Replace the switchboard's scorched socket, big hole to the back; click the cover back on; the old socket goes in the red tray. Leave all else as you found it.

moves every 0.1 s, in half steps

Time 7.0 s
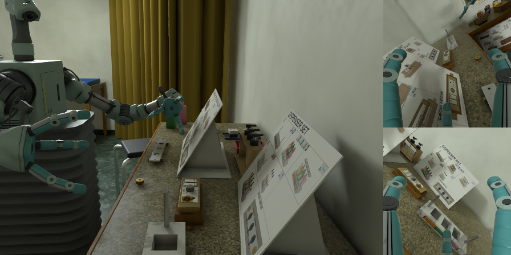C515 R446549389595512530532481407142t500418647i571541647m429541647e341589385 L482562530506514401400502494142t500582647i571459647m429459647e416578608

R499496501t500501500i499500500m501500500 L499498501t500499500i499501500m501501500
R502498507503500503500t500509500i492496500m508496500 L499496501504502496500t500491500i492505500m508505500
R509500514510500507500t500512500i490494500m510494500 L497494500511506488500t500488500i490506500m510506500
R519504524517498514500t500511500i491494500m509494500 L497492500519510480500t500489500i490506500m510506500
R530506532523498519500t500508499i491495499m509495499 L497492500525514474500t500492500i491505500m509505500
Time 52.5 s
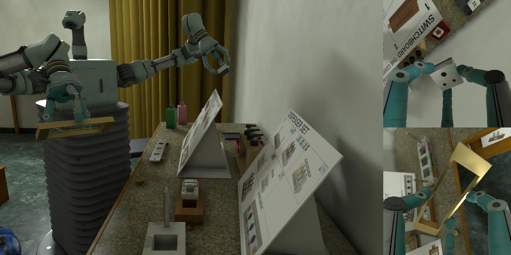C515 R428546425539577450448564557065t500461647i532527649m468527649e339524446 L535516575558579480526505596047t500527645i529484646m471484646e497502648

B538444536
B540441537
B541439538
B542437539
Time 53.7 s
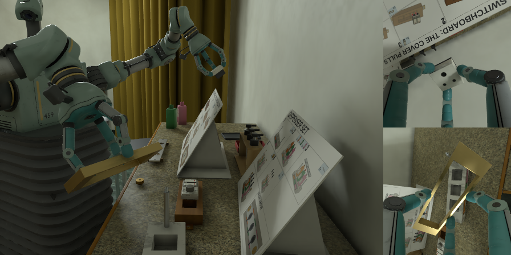C515 R469546365553577464433564538065t500461647i532527649m468527649e378524359 L526516540561579499495505600047t500527645i529484646m471484646e467502600

B523465522
B518472517
B514479513
B509487508
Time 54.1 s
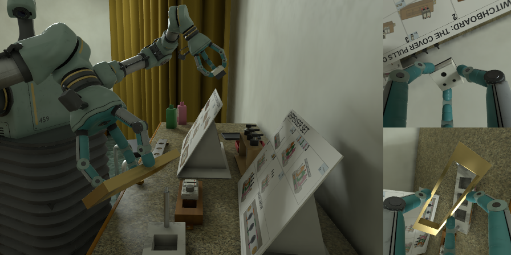C515 R478546357554577467431563534065t500461647i532527649m468527649e387524346 L525516534561579502490505599047t500527645i529484646m471484646e463502590

hold
hold
hold
hold
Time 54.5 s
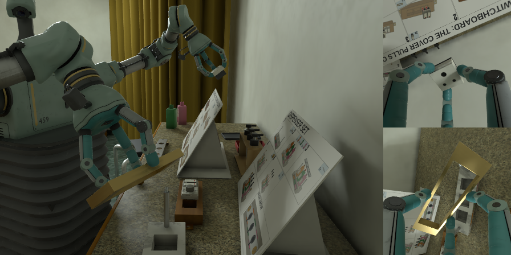C515 R479545357555577467431564534065t500461647i532527649m468527649e389524344 L525516535561579502489505599047t500527645i529484646m471484646e463502589

hold
hold
hold
hold
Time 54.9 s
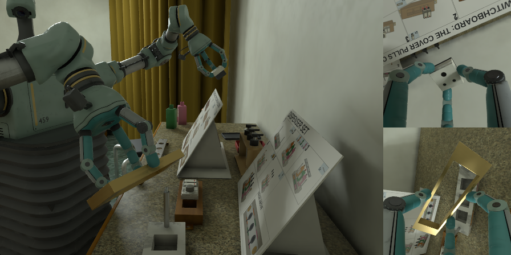C515 R479546356554577467431563534065t500461647i532527649m468527649e389524344 L526516534561579502490505599047t500527645i529484646m471484646e463502589

hold
hold
hold
Lt500493497i480505493m520505493
hold
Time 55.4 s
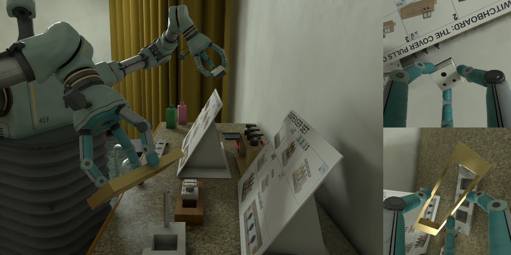C515 R479546356555577467431564534065t500461647i532527649m468527649e389524344 L526516534561579502490505599047t500527645i529484646m471483646e463502589

L496496499500502500500
L494498489504508499500
L490498476510518498500
L487500459516528498500
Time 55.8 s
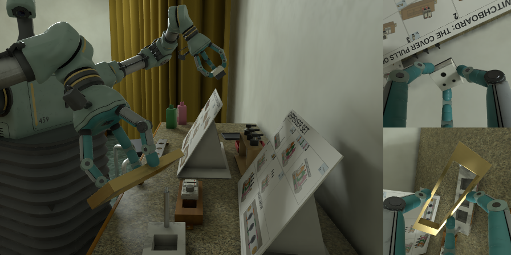C515 R479546356555577467431564534065t500461647i532527649m468527649e389524344 L525516533561579501493503600047t500527645i529483646m471483646e464502589

L484500448518536498500
L481500442520540497500
L481500440520544497500
L481500440521544498500
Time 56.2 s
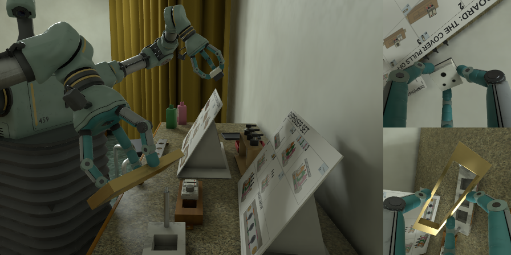C515 R479546356555577467431564534065t500461647i532527649m468527649e389524344 L523516524562578497514492599047t500527645i529483646m471483646e466501586

L481500440521544498500
L481500440521544498500t500494498
L481500440523544497500
L481500440523544497500
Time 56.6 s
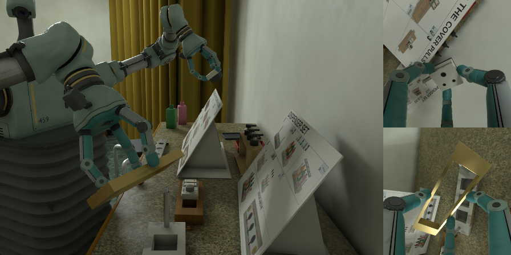C515 R479546356555577467431564534065t500461647i532527649m468527649e389524344 L520517514561579491538480590047t500527645i529483646m471483646e469500581

L481500440523544497500
L481500440521544498500
L481500440521544498500
L481504440521544498500
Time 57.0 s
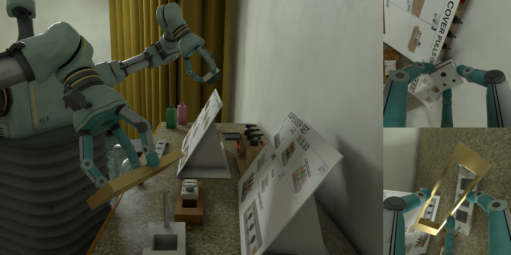C515 R479546356555577467431564534065t500461647i532527649m468527649e389524344 L517517504560579486559469575047t500527645i529483646m471483646e473499575

L481506437520544497500t500495498
L481508437520546497500
L481510437521546495500
L481510440521544495500
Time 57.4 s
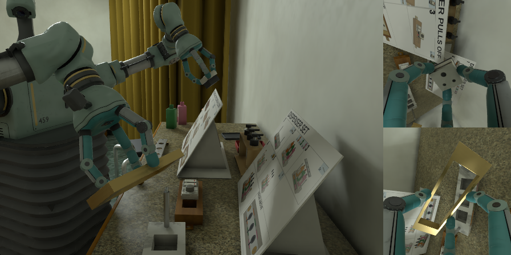C515 R479546356555577467431564534065t500461647i532527649m468527649e389524344 L514519493557580481575460553047t500527645i529483646m471483646e477500569

L481514440521544495500
L481516437520544497500t500495499
L481520437521544498500
L481522437520544497500
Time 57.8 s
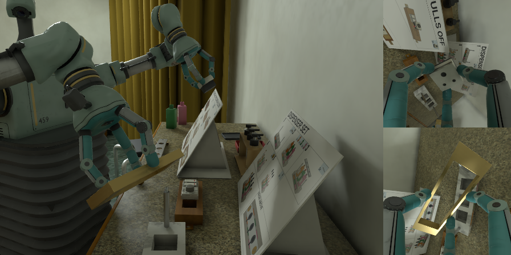C515 R479546356555577467431564534065t500461647i532527649m468527649e389524344 L511522482553582477584454528047t500527645i529483646m471483646e481501561

L481524437520544497500
L479528435520546497500
L479530435520546497500
L479534435520546497500
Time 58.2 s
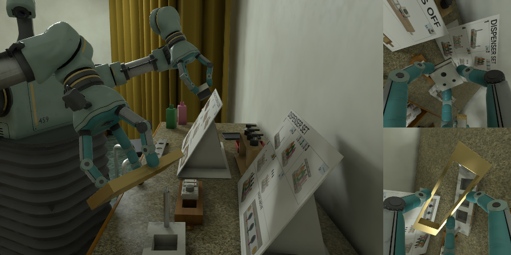C515 R479546356555577467431564534065t500461647i532527649m468527649e389524344 L508527471548584474587451500047t500527645i529483646m471483646e484504552

L480538434518544495500e524538435
L480542434517544497500e524546432
L480544434517546497500
L480544434517546497500m520505493
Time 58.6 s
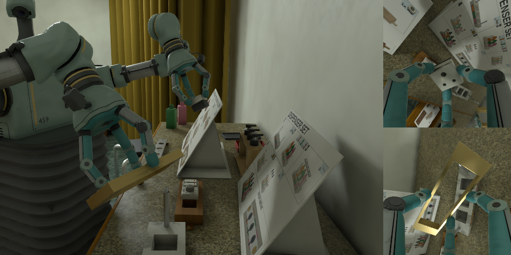C515 R479546356555577467431564534065t500461647i532527649m468527649e389524344 L505534460542586471583451473047t500527645i529483646m471483646e488510542

L481544437518546495500
L481546437520546497500
L483548439518546498500
L485550441518544501500
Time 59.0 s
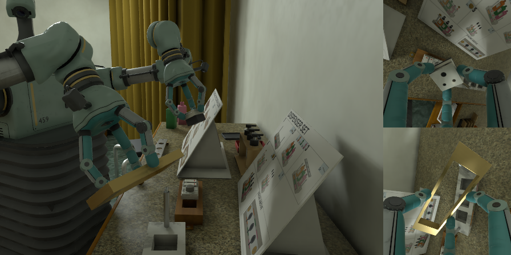C515 R479546356555577467431564534065t500461647i532527649m468527649e389524344 L502542449536589471571454447047t500527645i529483646m471483646e490516531

L486550445518544501500
L489552448520544502500i479505493
L491554452520544502500
L494556455520544505500
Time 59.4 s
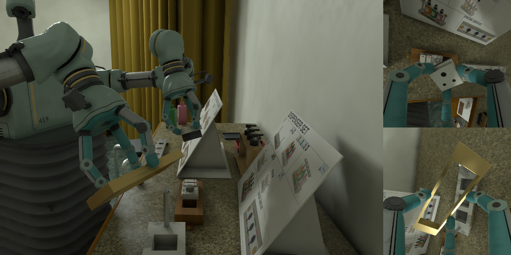C515 R479546356555577467431564534065t500461647i532527649m468527649e389524344 L500551440527592473556462426047t500527645i529483646m471483646e490523521

L495556459521544507500e493554432
L498558462521544510500e490550435
L499560466521542510500e488548432
L502560469521542510500
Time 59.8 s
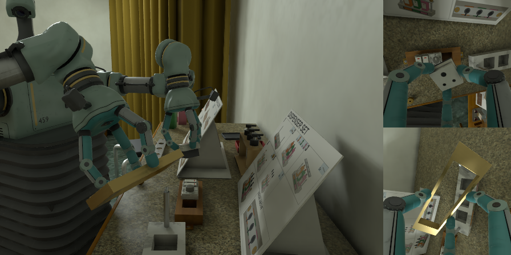C515 R479546356555577467431564534065t500461647i532527649m468527649e389524344 L500561433517596479537475410047t500527645i529483646m471483646e489530511

L504562470523542511500
L504562473523542511500
L504564473523540511500
L505564474523540511500
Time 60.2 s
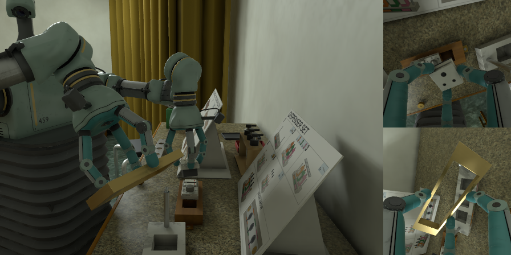C515 R479546356555577467431564534065t500461647i532527649m468527649e389524344 L500572428506599490515489402047t500527645i529483646m471483646e486536500

L504564476520536511500
L503562483514528508500
L500558492509518506500
L499538499504508501500
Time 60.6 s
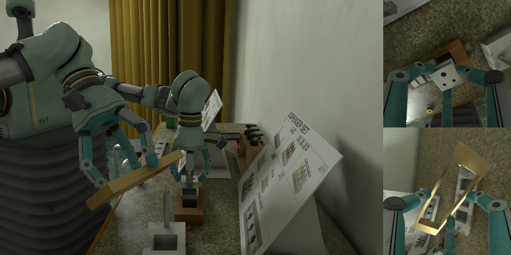C515 R479546356555577467431564534065t500461647i532527649m468527649e389524344 L501583425500600499498499400047t500527645i529483646m471483646e482541491

L497520503
hold
hold
hold
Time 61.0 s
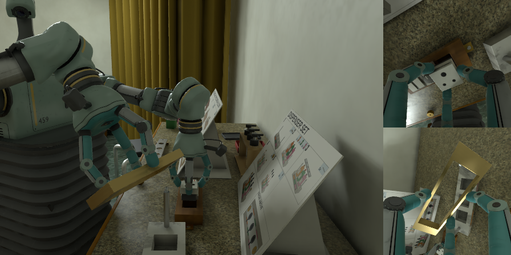C515 R479546356555577467431564534065t500461647i532527649m468527649e389524344 L501586425500600500497500400047t500527645i529483646m471483646e481543491

hold
hold
L500496506
L502496507
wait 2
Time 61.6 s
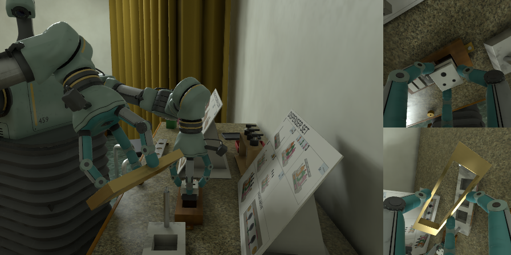C515 R479546356555577467431564534065t500461647i532527649m468527649e389524344 L501586425500600500497500400047t500527645i529483646m471483646e481543491

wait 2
L497500503
L497504503
L497510503501498499500
L497512503t500496499
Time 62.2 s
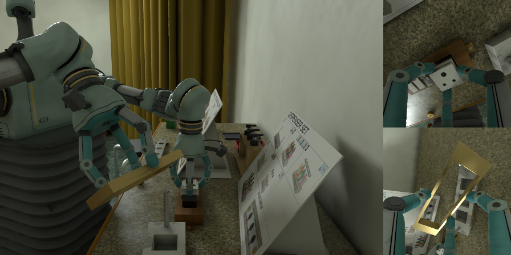C515 R479546356555577467431564534065t500461647i532527649m468527649e389524344 L501586425500600500497500400047t500527645i529483646m471483646e481544491

L497512503
L497510503500498500500
L497510503
L497510503
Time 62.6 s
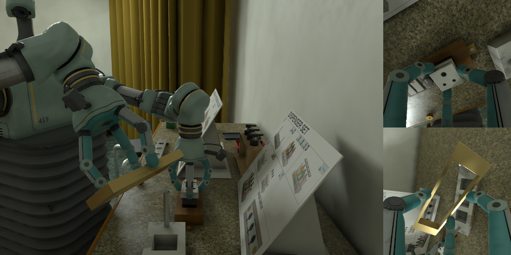C515 R479546356555577467431564534065t500461647i532527649m468527649e389524344 L501589425500600501499501400047t500527646i529483646m471483646e481545491

L497508503
L497506503
L497504503
L497504503
